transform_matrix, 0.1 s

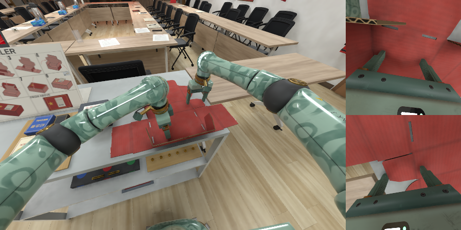R 675 -200 16, 1 7 -100, -15 99 7, 86. L 521 -16 16, 2 -11 -99, 99 16 0, 94. Base. Head -8 48. Camera 213 -10 436, 66 -9 -75, -13 -99 0
right matrix: -0.988 -0.153 0.010 0.675 -0.152 0.986 0.068 -0.200 -0.020 0.066 -0.998 0.016; gripper: 0.086
left matrix: -0.155 0.988 0.018 0.521 0.982 0.156 -0.107 -0.016 -0.108 0.001 -0.994 0.016; gripper: 0.094
base: 0.000 0.000 0.000
head: -0.133 0.843

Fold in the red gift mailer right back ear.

right matrix: -0.988 -0.152 0.003 0.676 -0.152 0.985 0.082 -0.196 -0.015 0.081 -0.997 0.025; gripper: 0.085
left matrix: -0.158 0.987 0.016 0.520 0.982 0.158 -0.107 -0.016 -0.108 -0.001 -0.994 0.004
